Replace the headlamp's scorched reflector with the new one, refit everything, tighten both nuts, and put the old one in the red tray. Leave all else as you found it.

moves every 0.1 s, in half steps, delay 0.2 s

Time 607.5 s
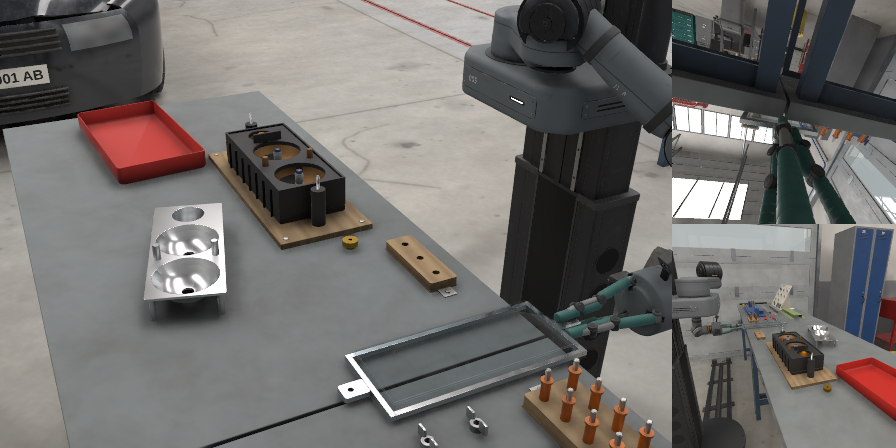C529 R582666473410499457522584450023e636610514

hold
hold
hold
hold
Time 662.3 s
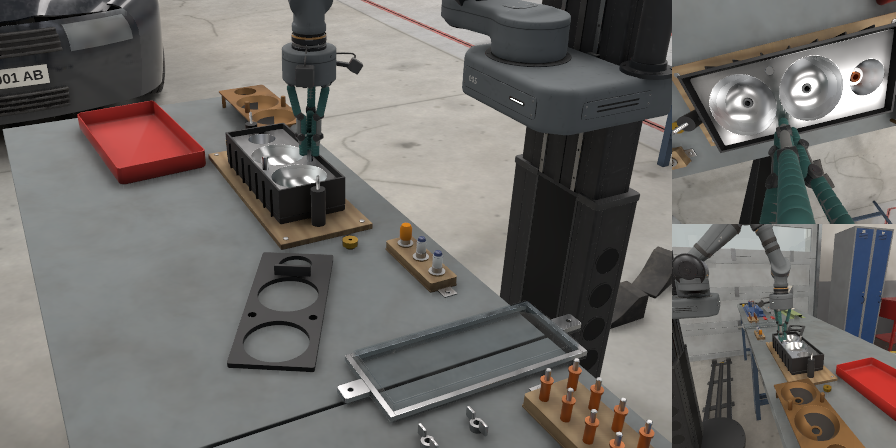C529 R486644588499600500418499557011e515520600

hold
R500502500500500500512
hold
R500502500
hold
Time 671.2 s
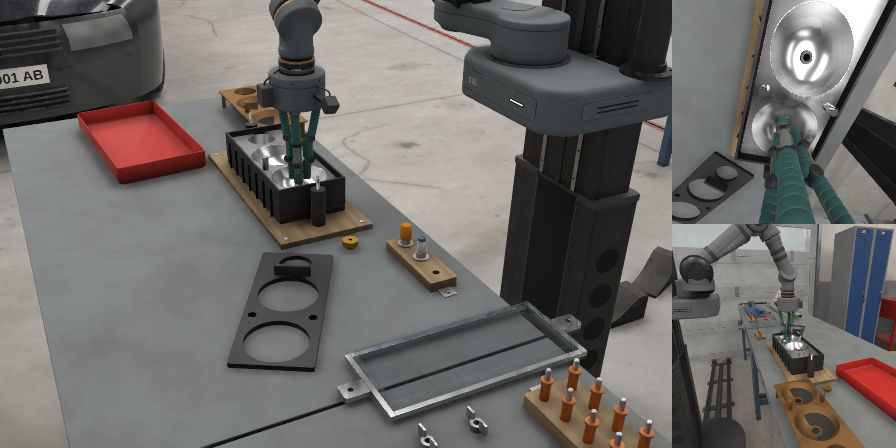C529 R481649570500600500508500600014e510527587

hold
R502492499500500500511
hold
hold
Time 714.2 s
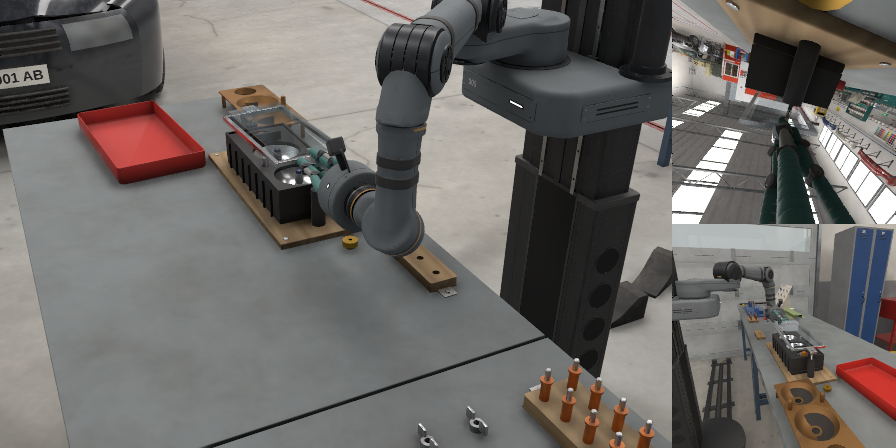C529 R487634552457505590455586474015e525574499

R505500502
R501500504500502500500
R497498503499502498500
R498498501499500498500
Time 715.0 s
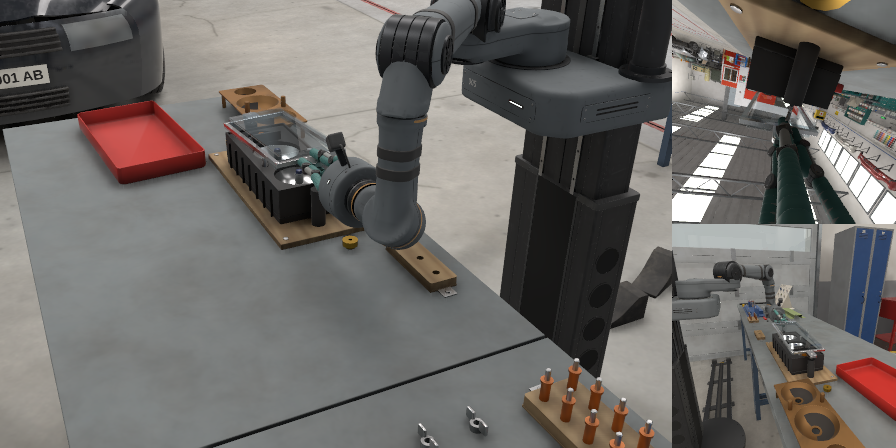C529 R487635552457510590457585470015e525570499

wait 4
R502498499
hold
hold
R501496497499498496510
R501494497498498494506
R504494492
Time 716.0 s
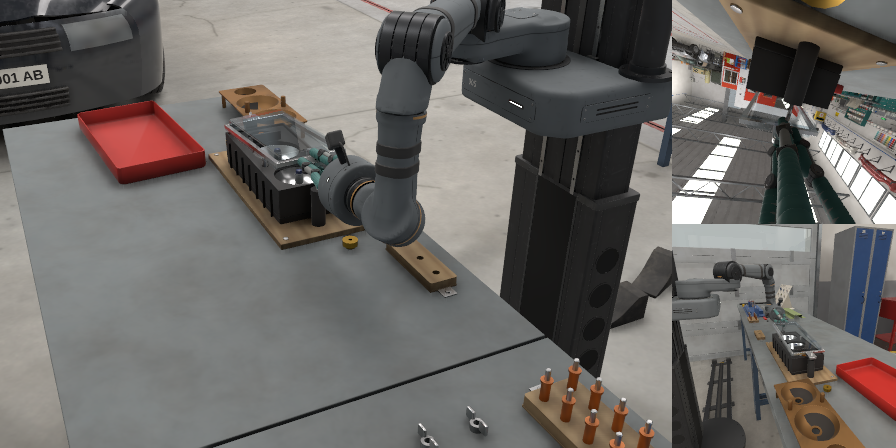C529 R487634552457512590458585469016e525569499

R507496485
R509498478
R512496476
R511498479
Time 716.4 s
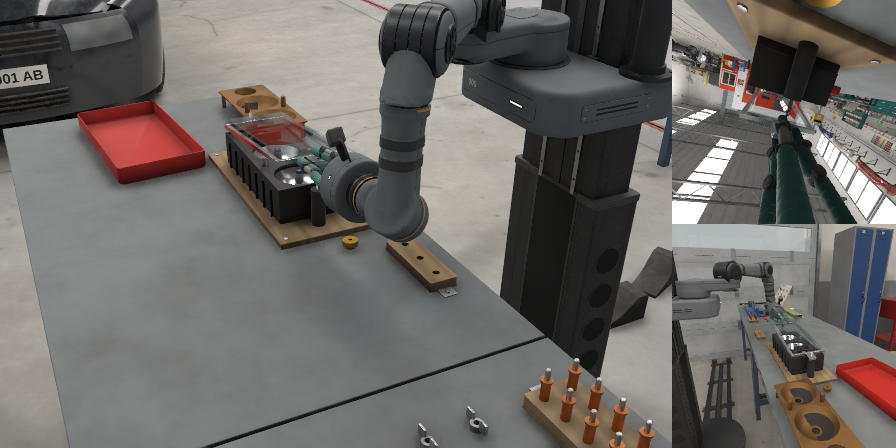C529 R488634550457513589459586468021e526567499

R508502486502500499500
R504510492504500500500
R502514495505500502500
R501514497
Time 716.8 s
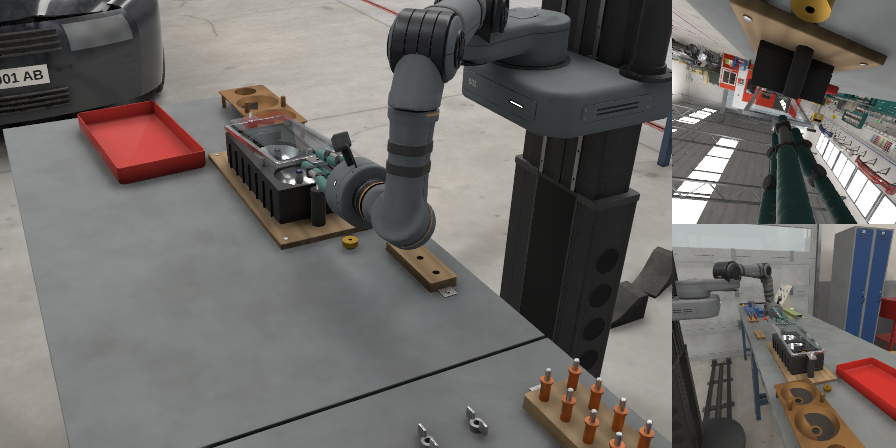C529 R490634546457511590459586470021e529570496

R501512497503500501500
R502508499503500501500
hold
hold
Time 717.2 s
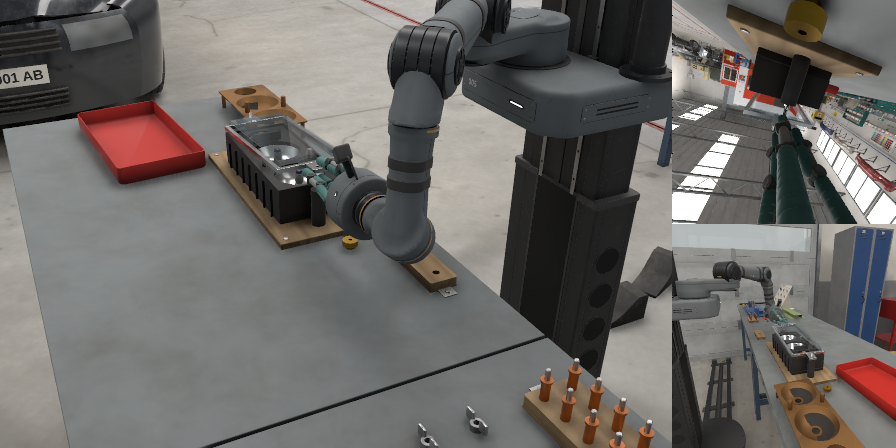C529 R491637546457508590458586472021e529575496

hold
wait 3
R497500499
R497502499
R499506498503500501500
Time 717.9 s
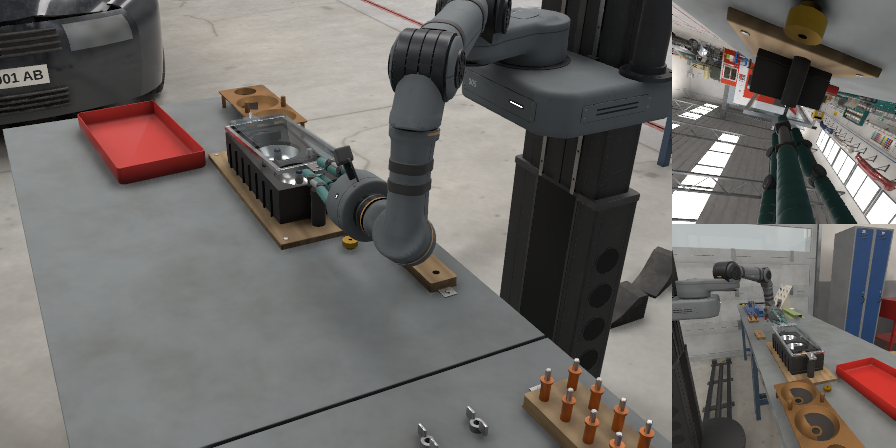C529 R491637546457508590458586472021e529575496

R501510497
R501510497503500501500
R500508500503500501500
R503504501
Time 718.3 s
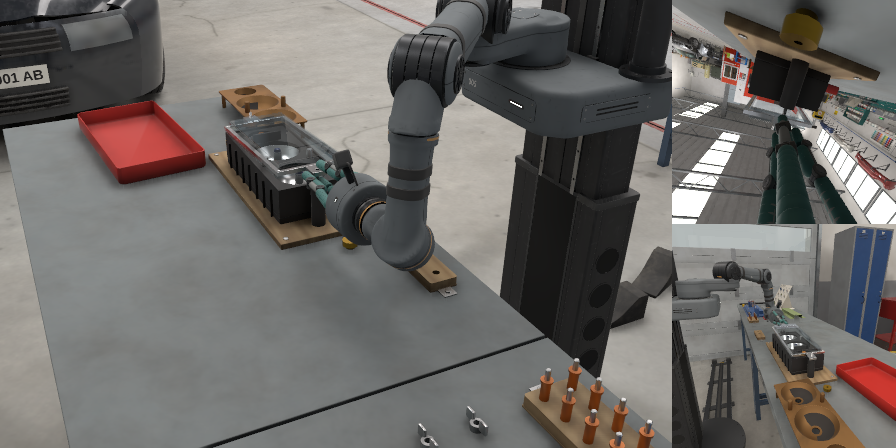C529 R490639545457507590458586473021e529578495

R503502501
R499500498
R494500496
R497502497
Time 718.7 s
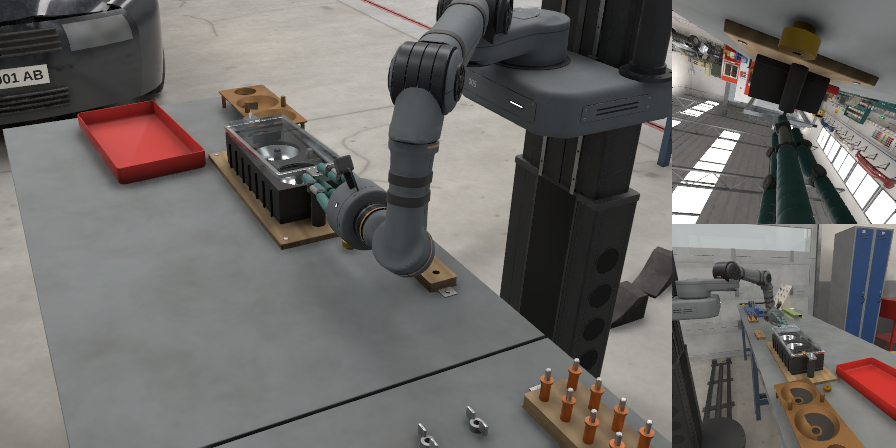C529 R491640545457506590457587474021e529579495

R501504502
hold
R503500501503500501500
hold
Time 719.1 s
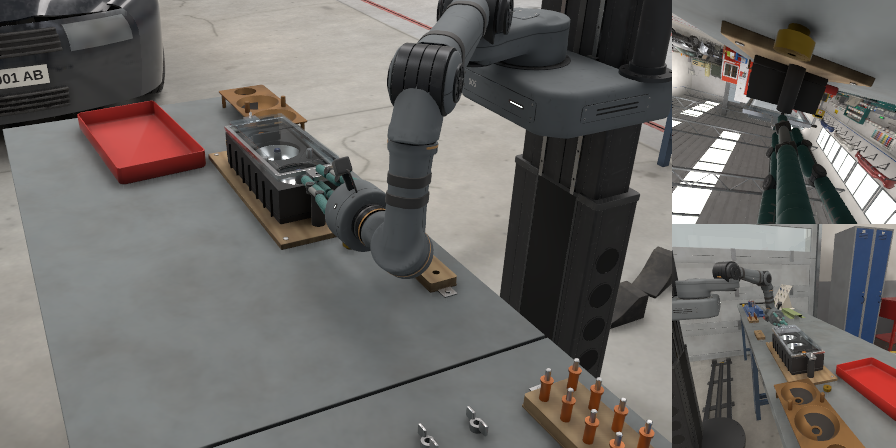C529 R490640545457506590457587474021e529580495

R500500500500500500500
hold
hold
R503500503512498474503
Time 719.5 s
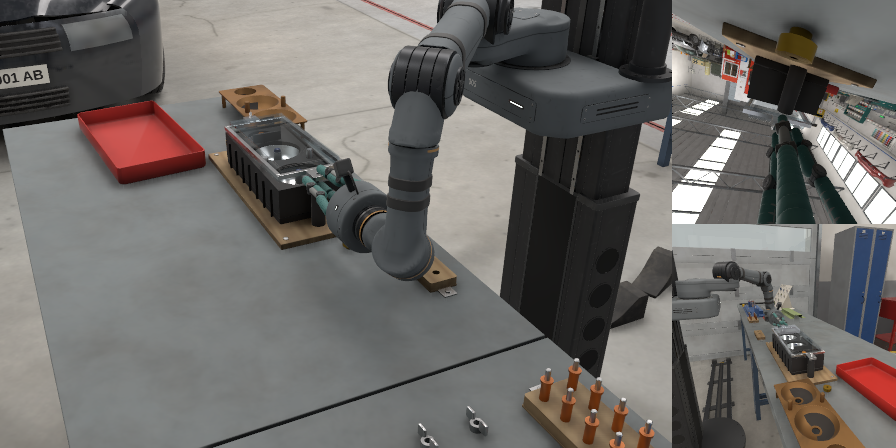C529 R490640545457505590457587474021e529580495

R508502505525496448500
R510502505530496438500
R511502500530496442500
R506504498518498463500
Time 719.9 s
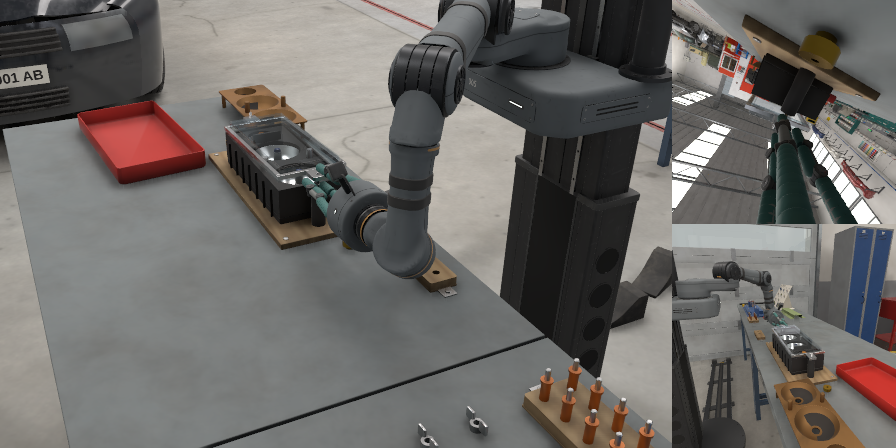C529 R491641546457506590480597484024e530580494

R505504496506500487504
R501508497
R500510500501500502503
R500512500
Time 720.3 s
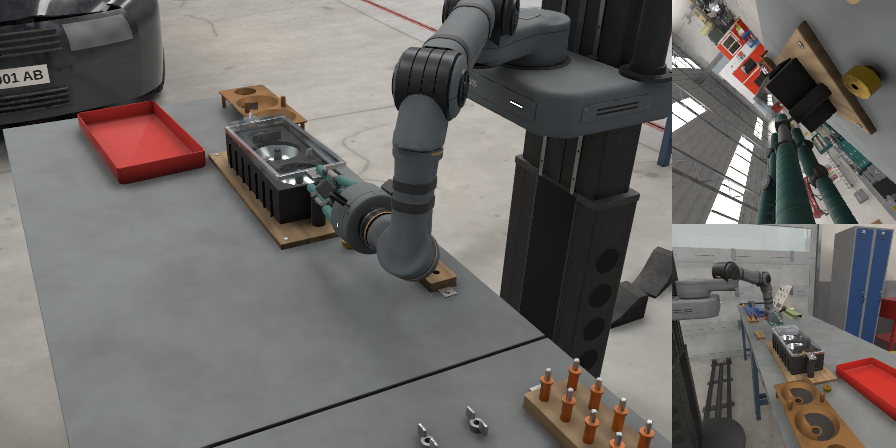C529 R492642545457506590503600495029e531581494

R500512500500500500507
R500508500
R500506500
hold
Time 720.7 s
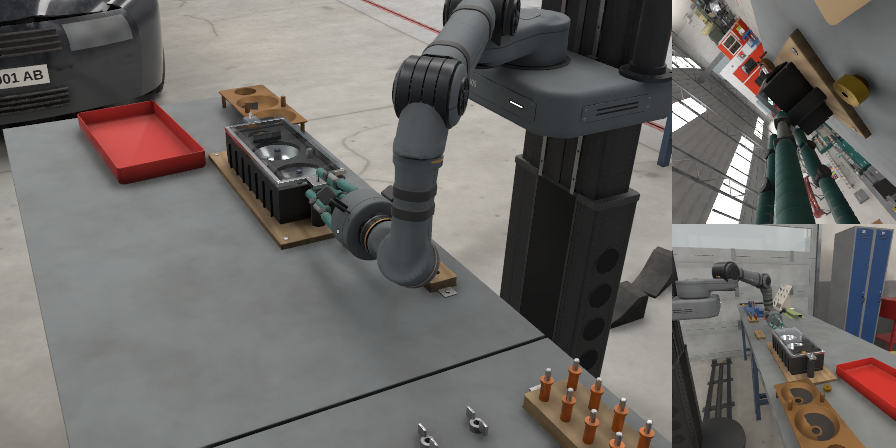C529 R492644545457505590502600496038e531584494

R500502500
hold
hold
hold
R510494481
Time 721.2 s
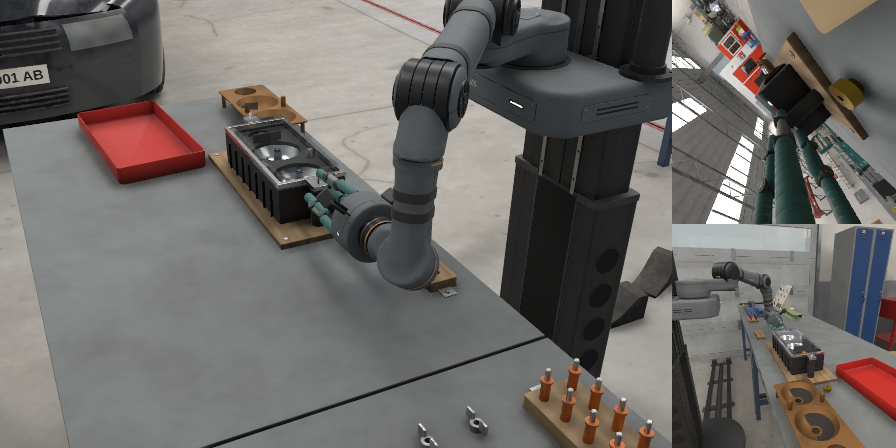C529 R492645545457505590502600495039e531584494

R516486464
R514460469
R506438487498500501500
R503440497488500496500
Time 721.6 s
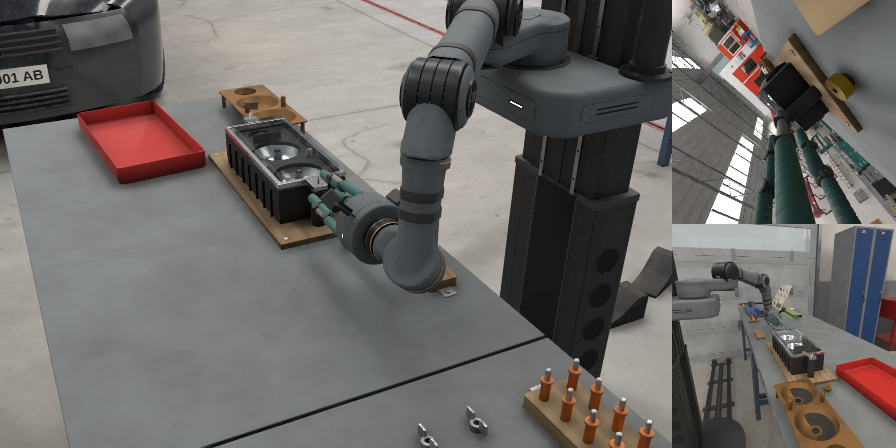C529 R495642540457505590502600495039e533584492

R504454500475502490500
R510472498463504486500e497380537
R511488496453506481500e492374554
R511496496447508479500e488378564
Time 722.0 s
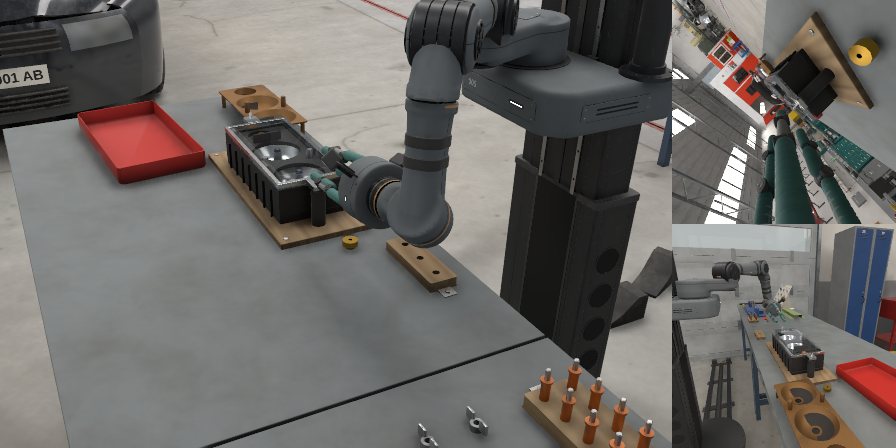C529 R496631539458520589507598482038e534565492

R512500493446508480500e486384578
R514502493446508480500
R512502493445506478500
R512502491445506478500
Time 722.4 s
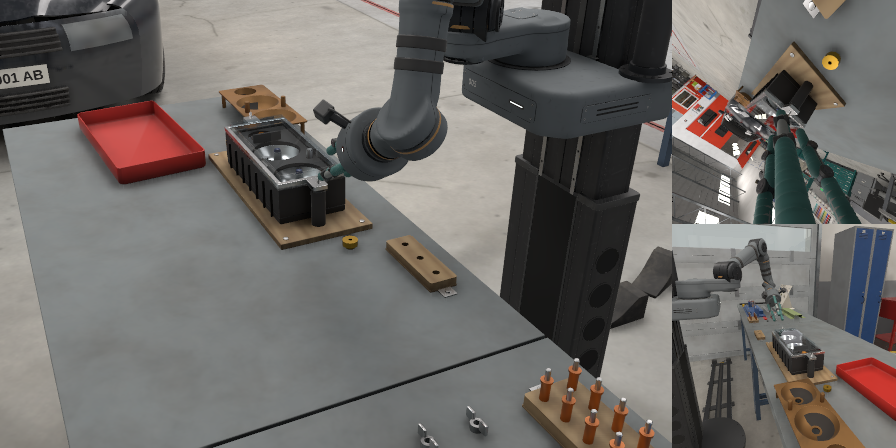C529 R499630538469563572520578441039e532532512

R512502491445506478500
R514504491445506478500
R513504489445506478500
R511506489445506478500
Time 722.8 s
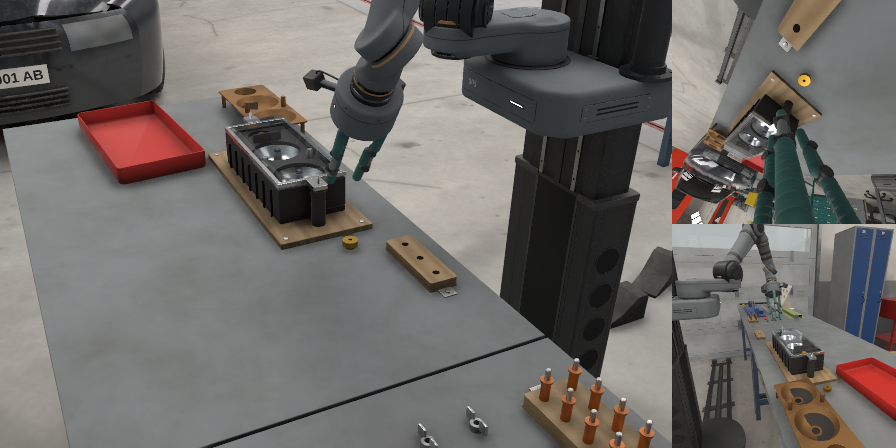C529 R501631537481588545527548417039e530518529

R511512489449506478500
R508528493460504483500
R502548495475502490500
R500576496487502494500
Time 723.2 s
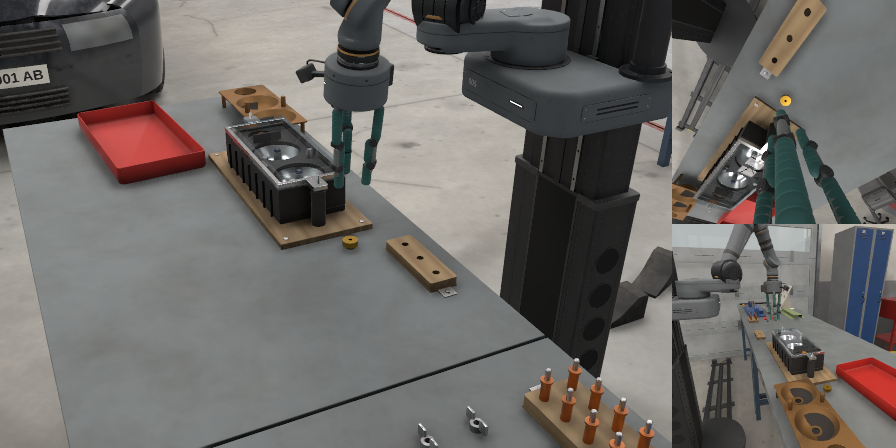C529 R505634534498600505527506404038e525510554

R499594498
R498582501
R501556502
R503528501
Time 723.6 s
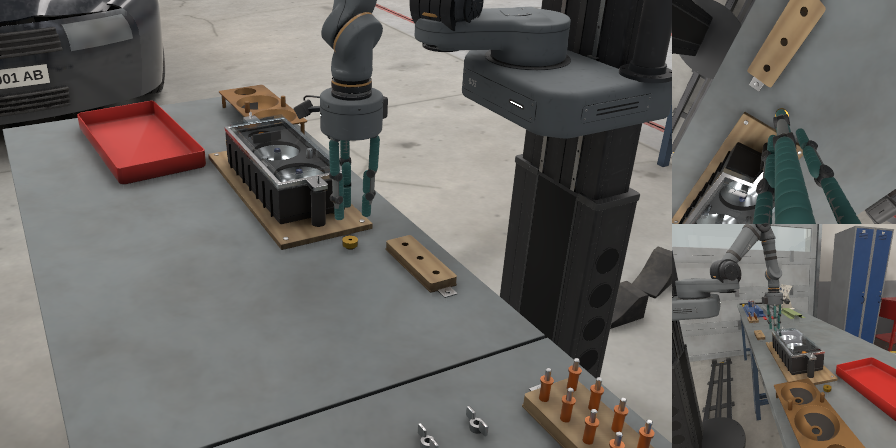C529 R504651534500600500526500403039e515520546

R503510501
hold
hold
hold
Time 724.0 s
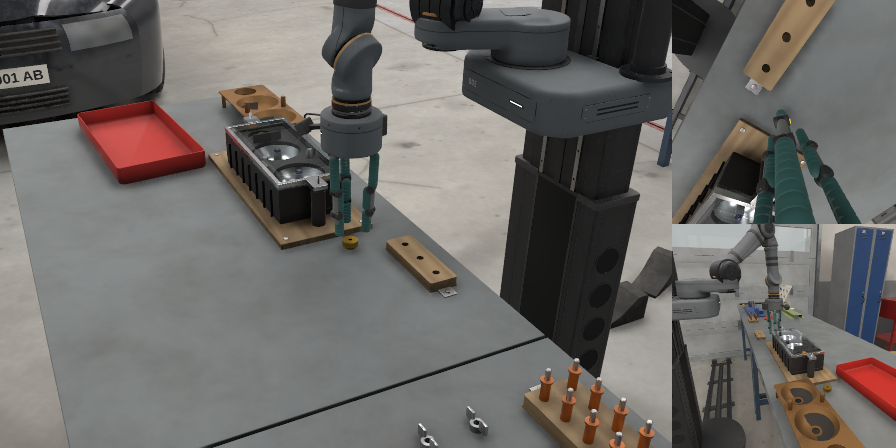C529 R505655534500600500526500403038e513523544

R498516501
R496532501
R498536501e494536500
R500530500e500530506
R501516502
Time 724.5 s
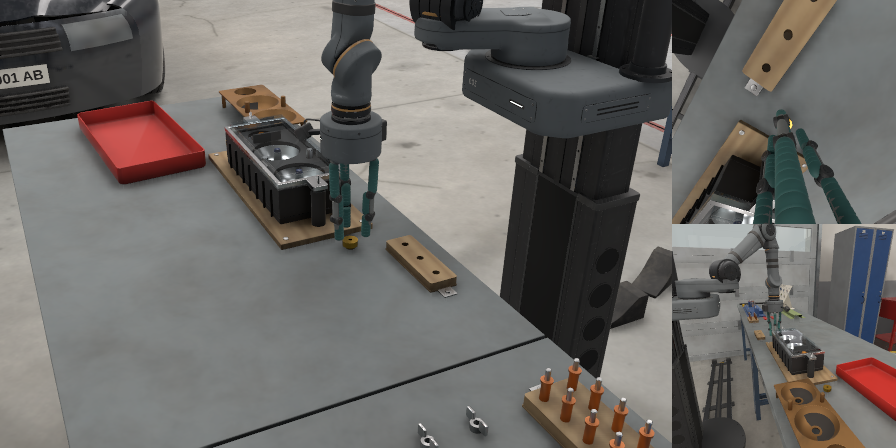C529 R504659534500600500526500403039e511529543

R499504498
hold
R500500500500500500478
hold
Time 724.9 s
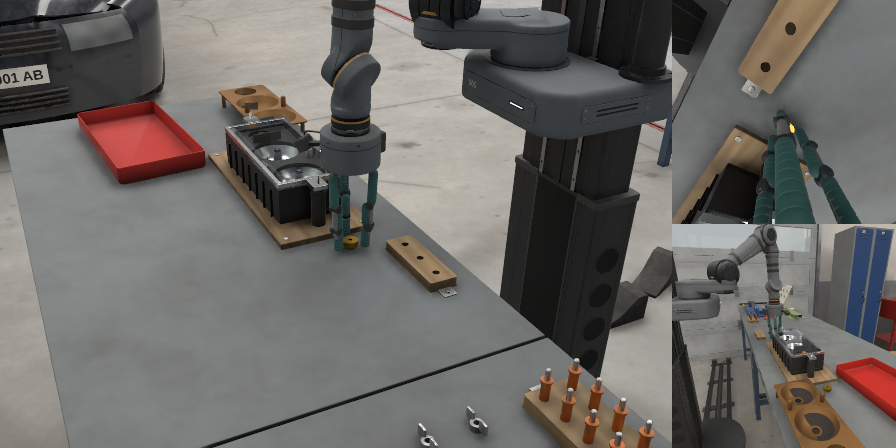C529 R504663534500600500526500403038e511531544

hold
hold
hold
hold
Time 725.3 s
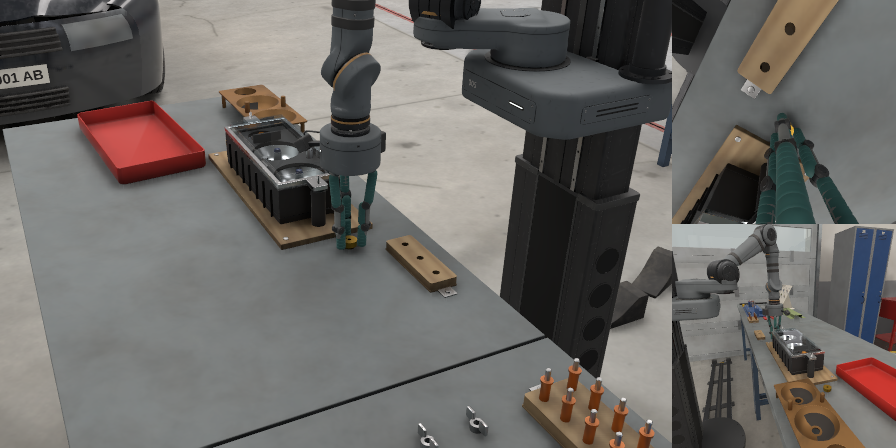C529 R504663534500600500526500403026e511531544

hold
hold
hold
hold
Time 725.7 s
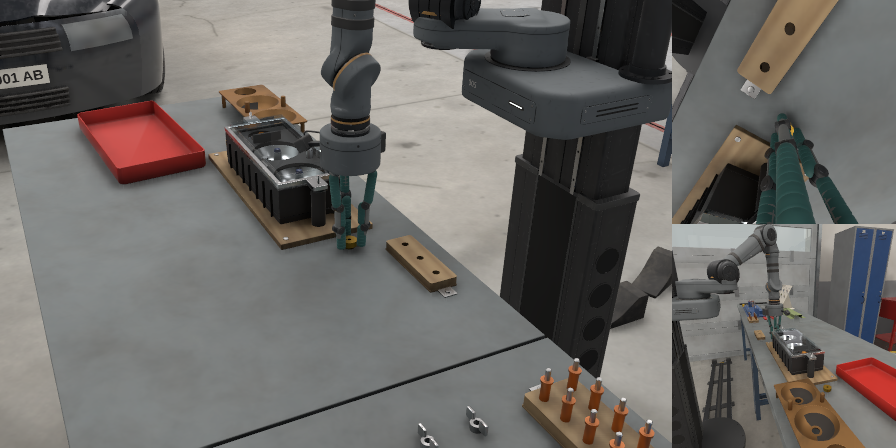C529 R504663534500600500526500403025e511531544

R500474500
R500444500500502500500
R500414500500504500500
R501394502502506499500
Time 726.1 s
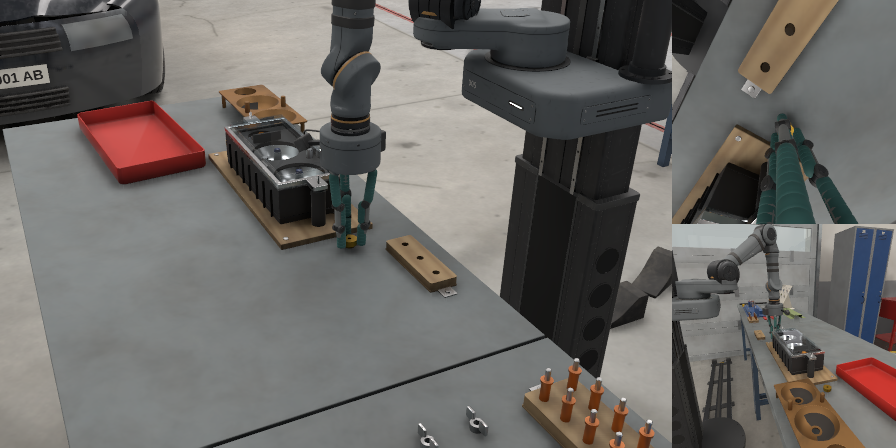C529 R504661534500600500526499403025e512529544

R496388506502508499500
R488396515502508499500
R469424537500508500500
R449456557500508500500
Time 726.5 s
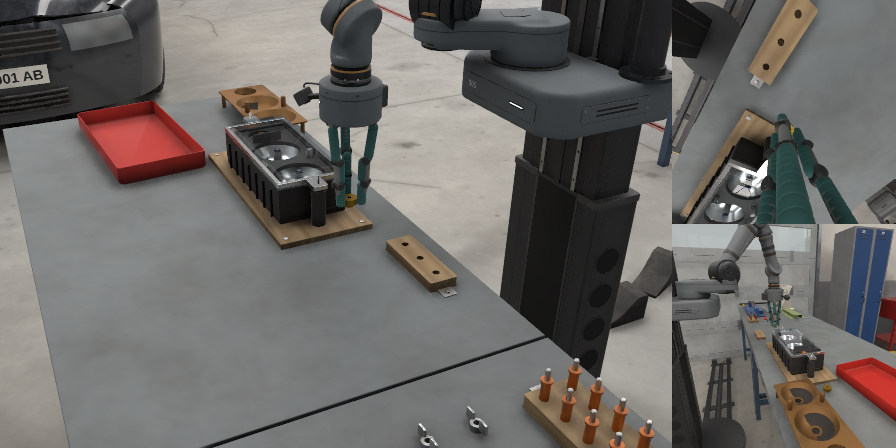C529 R504639535500600500522500402025e521513557

R443488564502508499500
R447510558502506499500
R465528537500506500500
R483534517
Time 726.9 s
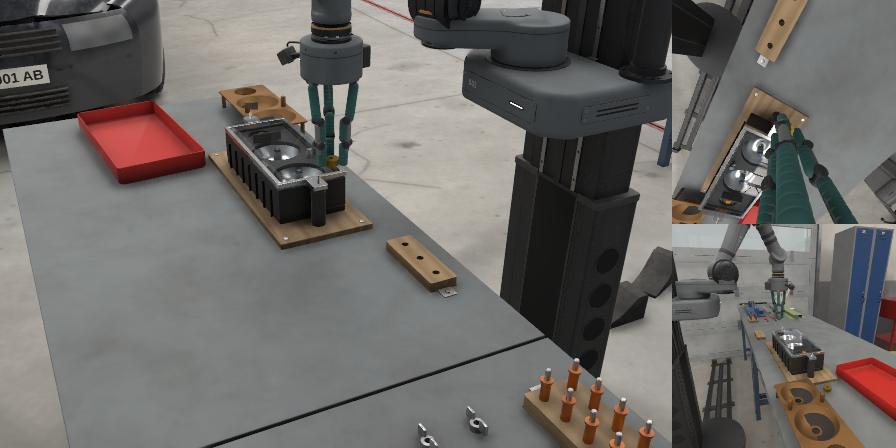C529 R494629547500600500516500401025e521509571

R496524506501502502500
hold
hold
hold
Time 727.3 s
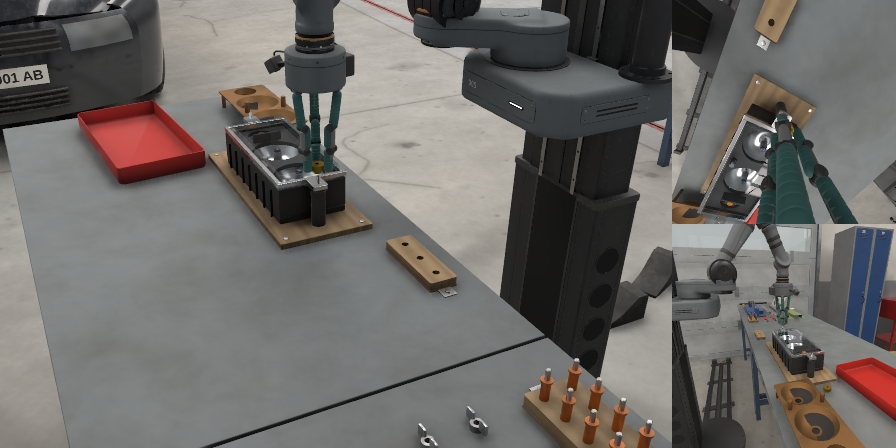C529 R490634550500600500513500401025e517512570

hold
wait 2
R500502500
R501504502
R498508501
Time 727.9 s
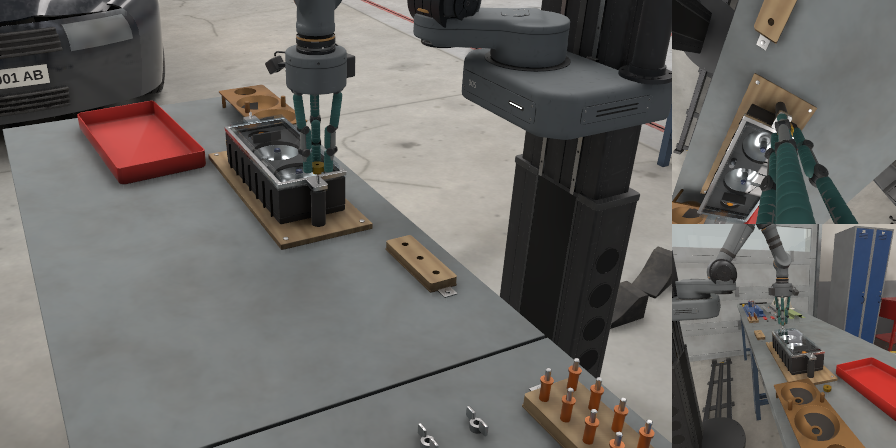C529 R490634550500600500513500401025e517512570

R500510500
R500508500
R500508500
hold
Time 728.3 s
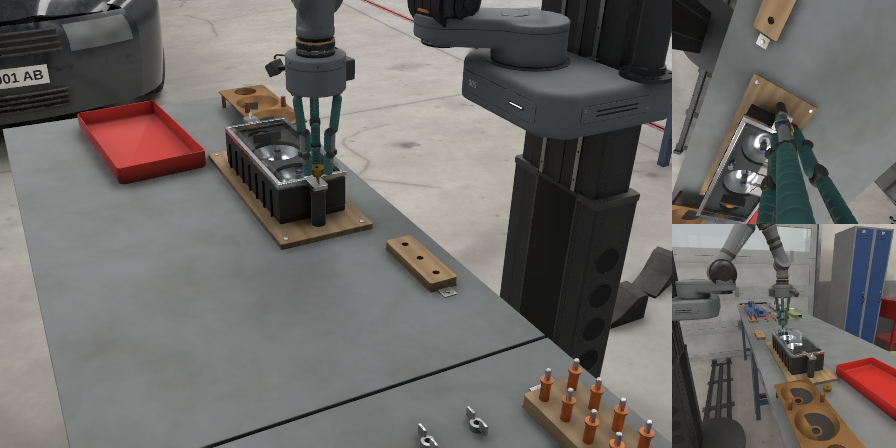C529 R490636550500600500513500401025e516512570

hold
R500504500e490494491
R497500499
R499500498
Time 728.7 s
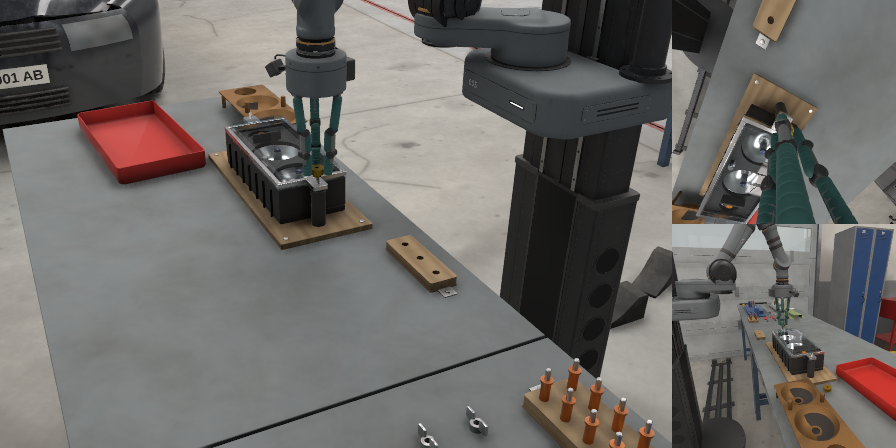C529 R490636550500600500513500401025e515512569

R501500497
R504500499
R504500500
R503500503
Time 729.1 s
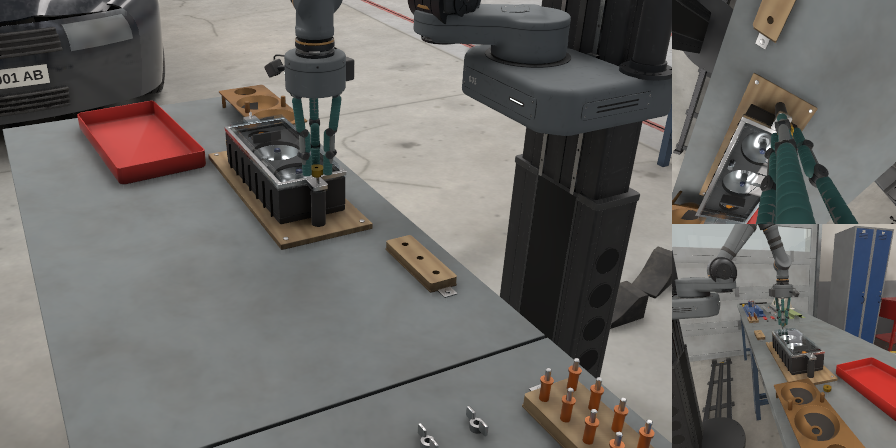C529 R490636550500600500513500401025e515511569

R501500504
R499500503
R497500503
R494502502
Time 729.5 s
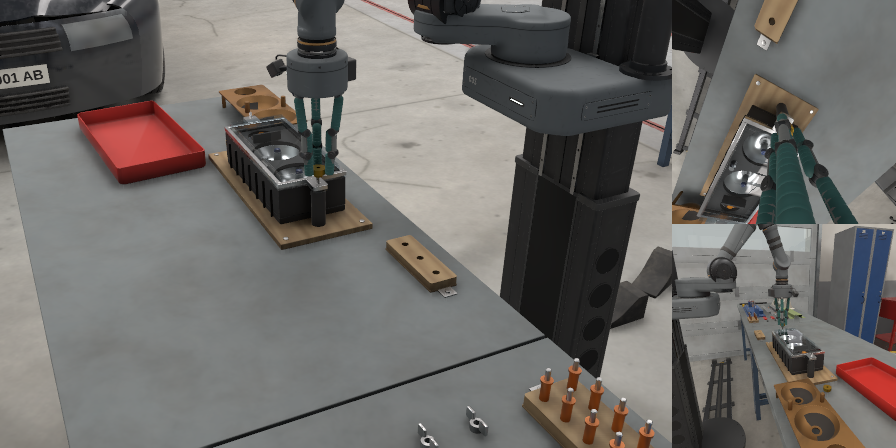C529 R491636551500600500513500401025e515511569

R494502500
R496502500
R497502497
R497506497
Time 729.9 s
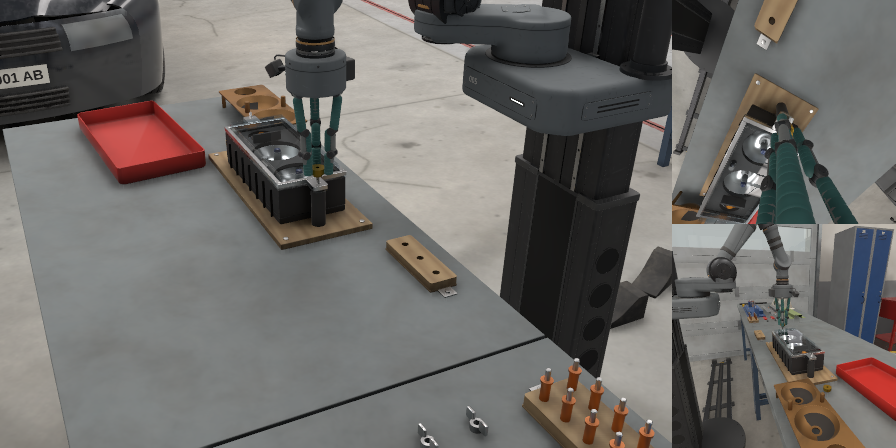C529 R490636551501600500513499401025e514512569

R499508498
hold
hold
hold
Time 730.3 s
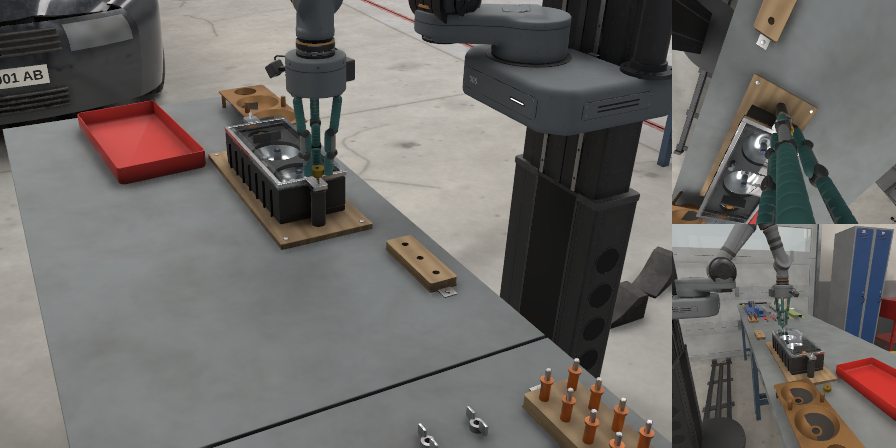C529 R490637550500600500513500401025e514512568

R500506500
R500512500500508500500
R500510500500550500500
R500504500500594500500
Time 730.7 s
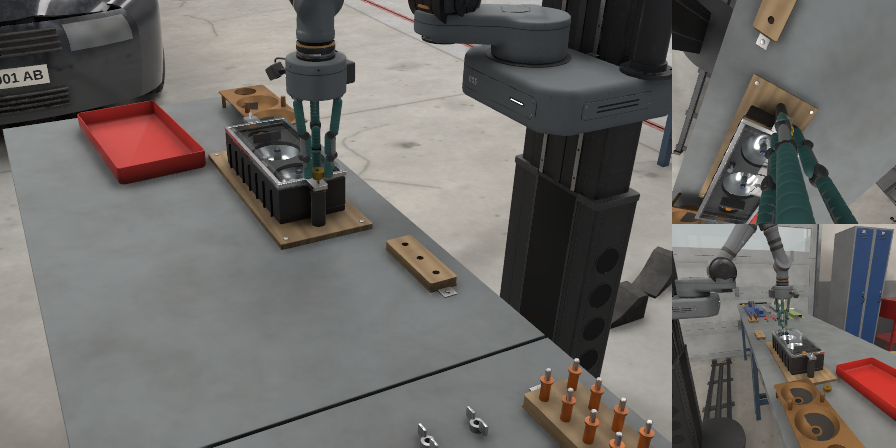C529 R490637550500600500513500401025e514512568

R500504500500614500500
R500504500500618500500
R500504500499620498500
R500502500499620498500
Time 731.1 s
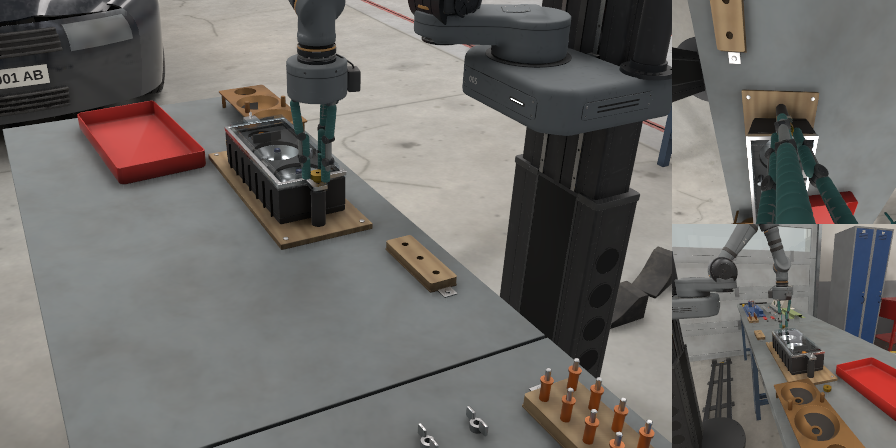C529 R491638550500600500457500410025e513512567

R500502500500620500500
R500504500499620498500
R501504502499618498500
R501504502500618500500
